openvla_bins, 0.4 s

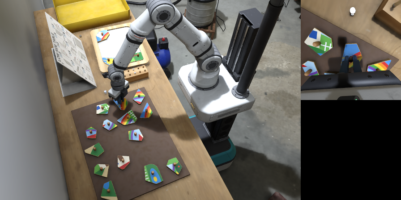R -157 4 1470, 1 60 80, 58 -66 49, 11. Base. Camera 2078, -1 -60 -80

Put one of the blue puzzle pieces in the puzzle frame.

128 116 113 128 126 125 1 128 128 128
